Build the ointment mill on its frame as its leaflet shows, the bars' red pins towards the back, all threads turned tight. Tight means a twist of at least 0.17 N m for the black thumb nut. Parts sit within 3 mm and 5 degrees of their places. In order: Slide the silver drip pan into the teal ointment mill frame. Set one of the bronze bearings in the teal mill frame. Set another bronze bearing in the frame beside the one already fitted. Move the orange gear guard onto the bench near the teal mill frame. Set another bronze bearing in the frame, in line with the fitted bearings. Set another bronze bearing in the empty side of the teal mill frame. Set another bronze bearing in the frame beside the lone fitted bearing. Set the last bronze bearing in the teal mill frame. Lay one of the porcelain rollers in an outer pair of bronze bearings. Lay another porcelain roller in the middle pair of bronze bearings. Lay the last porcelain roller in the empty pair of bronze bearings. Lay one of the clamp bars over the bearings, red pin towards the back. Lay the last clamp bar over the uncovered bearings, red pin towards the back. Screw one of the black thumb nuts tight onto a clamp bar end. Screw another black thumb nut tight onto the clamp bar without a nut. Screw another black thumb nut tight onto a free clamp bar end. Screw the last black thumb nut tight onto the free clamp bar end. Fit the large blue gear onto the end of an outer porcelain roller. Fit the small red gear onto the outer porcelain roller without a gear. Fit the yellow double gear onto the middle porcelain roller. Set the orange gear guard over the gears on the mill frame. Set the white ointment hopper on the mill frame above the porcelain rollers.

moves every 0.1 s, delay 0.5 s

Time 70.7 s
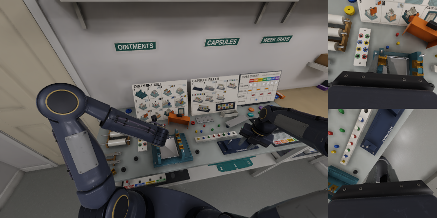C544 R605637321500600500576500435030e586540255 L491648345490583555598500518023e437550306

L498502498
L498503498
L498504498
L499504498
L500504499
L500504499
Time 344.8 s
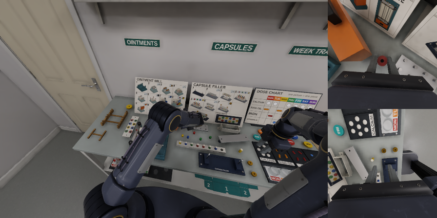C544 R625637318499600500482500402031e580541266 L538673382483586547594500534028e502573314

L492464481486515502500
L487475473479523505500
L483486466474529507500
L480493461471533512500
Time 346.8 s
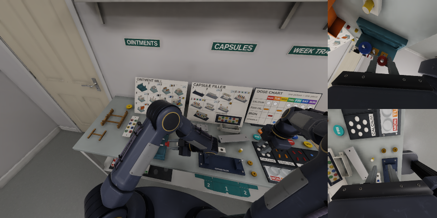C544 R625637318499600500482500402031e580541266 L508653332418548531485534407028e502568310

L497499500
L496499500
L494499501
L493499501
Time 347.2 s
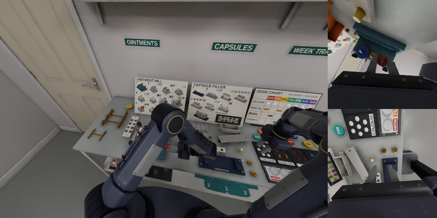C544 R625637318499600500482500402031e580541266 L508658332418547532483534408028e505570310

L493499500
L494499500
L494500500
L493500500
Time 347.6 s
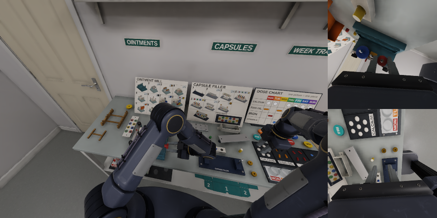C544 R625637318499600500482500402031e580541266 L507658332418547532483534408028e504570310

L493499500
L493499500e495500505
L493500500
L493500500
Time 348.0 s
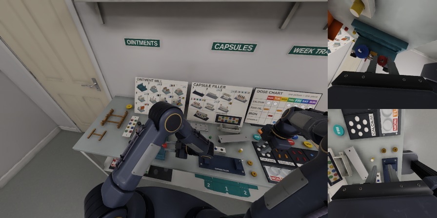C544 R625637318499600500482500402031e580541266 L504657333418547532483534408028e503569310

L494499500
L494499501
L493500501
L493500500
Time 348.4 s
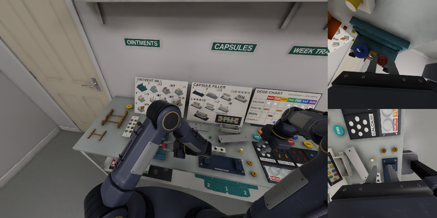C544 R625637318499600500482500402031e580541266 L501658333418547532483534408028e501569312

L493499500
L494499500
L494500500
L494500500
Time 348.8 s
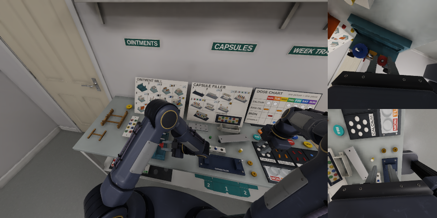C544 R625637318499600500482500402031e580541266 L499658334418547532483534408028e499568312

hold
L497499500
hold
hold
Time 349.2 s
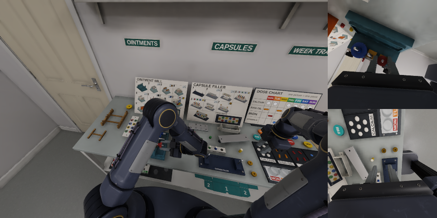C544 R625637318499600500482500402031e580541266 L497658334418547532483534408028e498567313

L498500499
hold
L498500499500500500510
L498500499500500500508
hold
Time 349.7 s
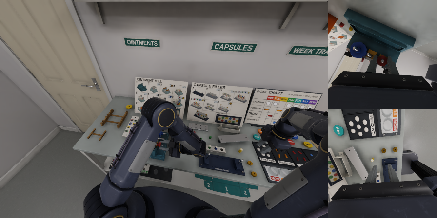C544 R625637318499600500482500402031e580541266 L496658334418547532483534408028e497567313

hold
hold
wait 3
L509498498
L517494497
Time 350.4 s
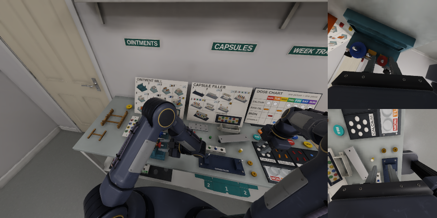C544 R625637318499600500482500402031e580541266 L496658334418547532483534408038e497567313

L513477497
L503460501499498498523
L489461513499493492500
L476474526499489486500
L468484536500485482500
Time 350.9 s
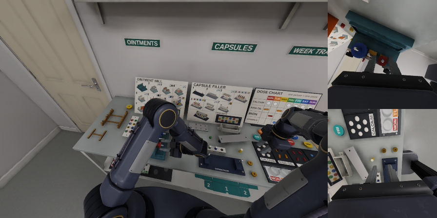C544 R625637318499600500482500402031e580541266 L499657334418547532483534408036e498567312

L465490540501483480500
L464493542502483479500
L464494544503483478500
L464497544505482479500
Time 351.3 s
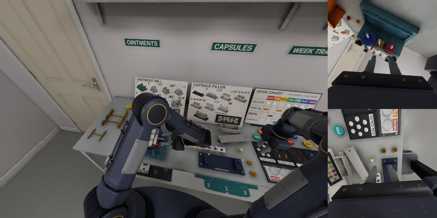C544 R624637318499600500482500402031e580541266 L496642340422557524496534406042e485557310

L465500544507483480500
L464503546509482479500
L465505546510482480500
L466505546511483481500
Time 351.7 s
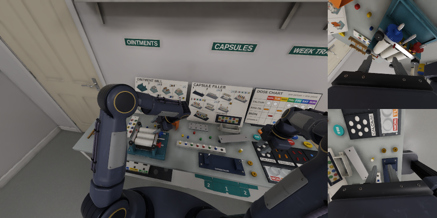C544 R625637318499600500482500402031e580541266 L481639359440579507532532411059e463552313

L465506548512482481500e470514509
L465506548513483482500e472516510
L464505550515482483500e475517510
L465504548516483485500
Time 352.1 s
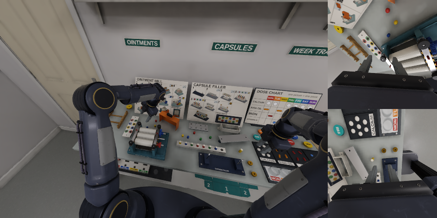C544 R625637318499600500482500402031e580541266 L466640379465594504563527427059e449554315

L464504550517482485500
L465503550518482486500
L464504550519482488500
L466505548519483490500
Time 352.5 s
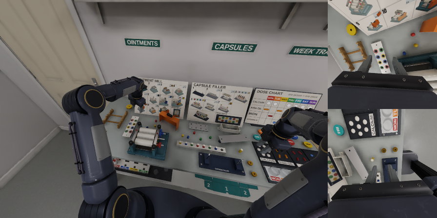C544 R625637318499600500482500402031e581541266 L452642398487598514584519449059e439559318

L468508544518485491500
L479520529513490494500
L490534515507494497500
L499541506503498499500
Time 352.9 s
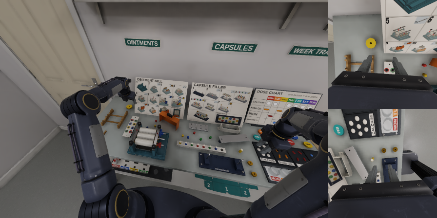C544 R625637318499600500482500402031e581541266 L436644420500593538597509478059e430567322

L501541501
L502531498
L502519498
L501508499
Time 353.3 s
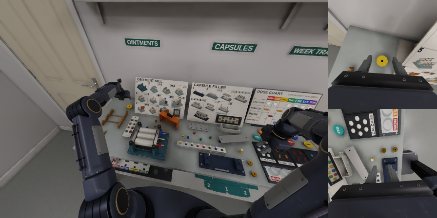C544 R625637318499600500482500402031e581541266 L423651436501582557600500499059e425578327

hold
hold
hold
hold
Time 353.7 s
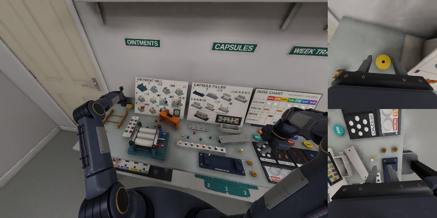C544 R625637318499600500482500402031e581541265 L423667437501581559600500500059e424587331

hold
L502498499
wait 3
L502502498
L503505498
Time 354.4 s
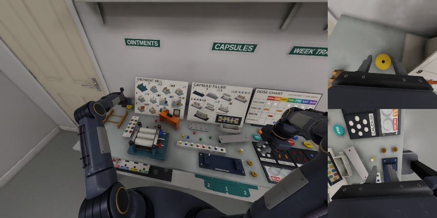C544 R625637318499600500482500402031e581541266 L423668438501581558600500500059e424588331

L502508498
L501510498501500501500
L500509498
L500506499500500500500
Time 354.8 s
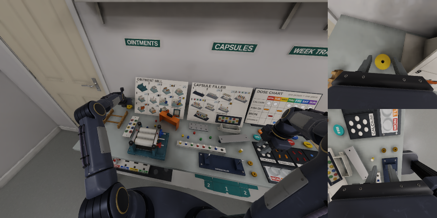C544 R625637318499600500482500402031e581541266 L424668437501581559600500500059e425587331

hold
hold
hold
L500499499500500500460
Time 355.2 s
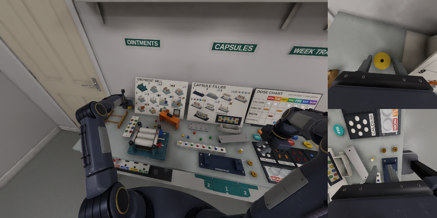C544 R625637318499600500482500402031e581541266 L424672437500581559600501499059e425589332

L500499499500500500460
L501499499500500500460
hold
L500499499500500500460
L500499499500500500490
L500499498500500500490
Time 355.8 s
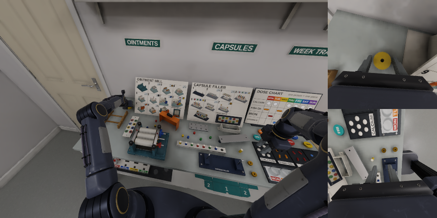C544 R625637318499600500482500402031e581541266 L424673437500581559600500499059e425590332

L500499498500500500490
hold
hold
hold
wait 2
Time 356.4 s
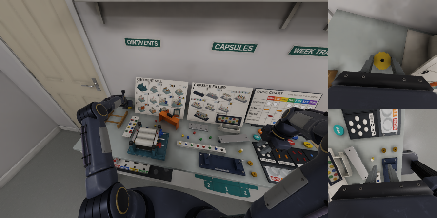C544 R625637318499600500482500402031e581541266 L424673437500581559600500499049e425590333

L500491499
L500480499
L500464499
L501451498
L504447495499501501500
L509451490497503503500
L518466478494505507500e510473487
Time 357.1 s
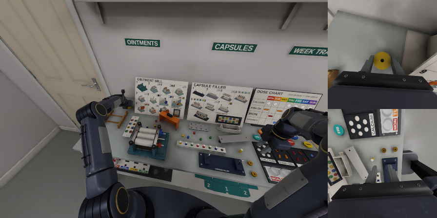C544 R625637318499600500482500402031e581541265 L424671437500581559600500500049e425589332

L528478467491508512500
L535488459489511515500
L539493455488512516500
L540495452488512518500
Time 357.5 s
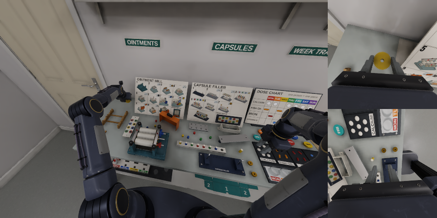C544 R625637318499600500482500402031e581541266 L426648435500582557600502497049e427576327

L540495453489512518500
L539495453490512519500
L539495453491512519500
L538494455492512519500
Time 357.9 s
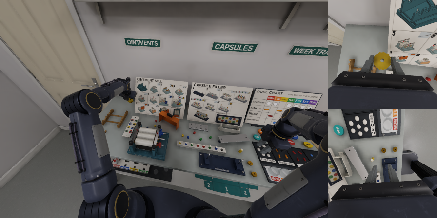C544 R625637318499600500482500402031e580541266 L440642419490589545596521481049e436562319

L539494456493512520500
L539494455494512521500
L538494456494512520500e529495493
L538493457495512520500e530498494
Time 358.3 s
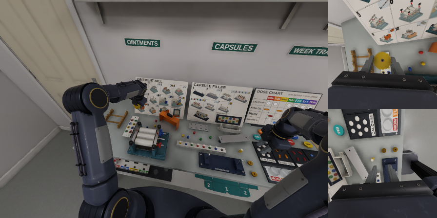C544 R625637318499600500482500402031e580541266 L457639399471589535581542460049e448552312

L539493456497512521500
L538497458498511520500
L538501458499511520500
L537508460499511520500
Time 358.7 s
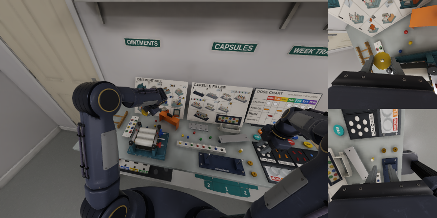C544 R625637318499600500482500402031e580541266 L474637380452581534557559442049e460548307

L536514462500511519500
L534520464501511518500
L530525467502509516500
L521532477501506511500
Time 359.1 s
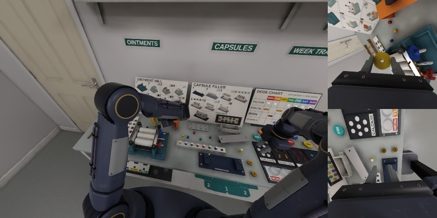C544 R625637318499600500482500402031e580541266 L492635361436564542525570433049e478549304

L511536487501504506500
L504530495
L500521498
L498511499
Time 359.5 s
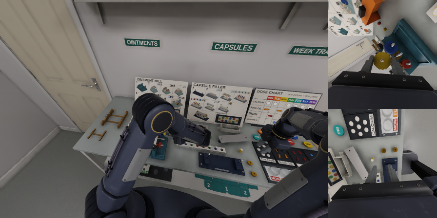C544 R625637318499600500482500402031e580541266 L505642348429546553497573432049e494555301

hold
hold
hold
hold
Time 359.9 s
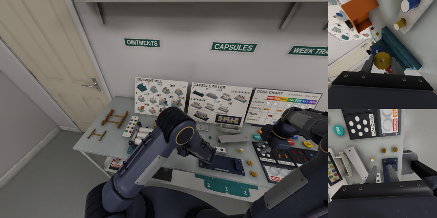C544 R624637318499600500482500402031e580541266 L510656343428539557487573433049e510567300

hold
L498500500
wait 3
L498499499
hold
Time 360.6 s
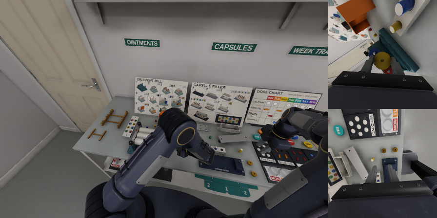C544 R625637318499600500482500402031e580541266 L510658343428540557488573433049e511568301

L497499500500501500500
L495499501499501499500
L494498501499501499500
L494498501
L494499500
L494500500
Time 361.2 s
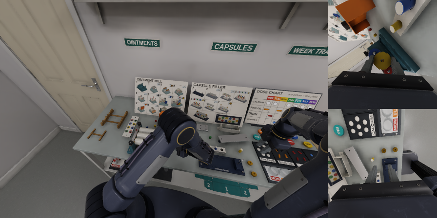C544 R625637318499600500482500402031e580541266 L509658343428540557487573433049e511568301

L493499500
L493499501
L493500501
L493500501
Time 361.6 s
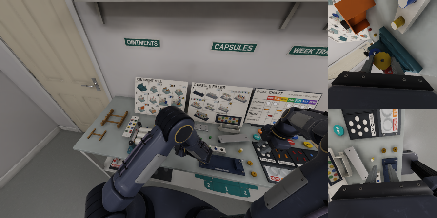C544 R625637318499600500482500402031e580541266 L507657344429541557487573433049e509567301

L493500501
L493500501
L493500501
L493500501
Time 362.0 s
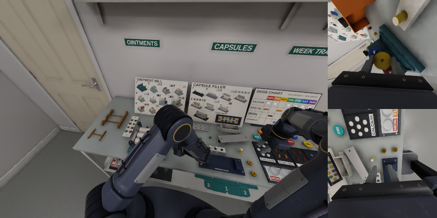C544 R625637318499600500482500402031e580541266 L505657344429541557487573433049e508566302

L494500501
L494500501
L493500501
L493500501
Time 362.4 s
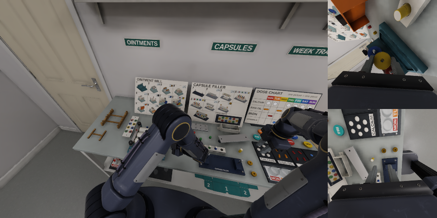C544 R625637318499600500482500402031e580541266 L502657344429541557487573433049e507565302

L493500501e495499504
L494500501e495499504
L494500500
L495500500
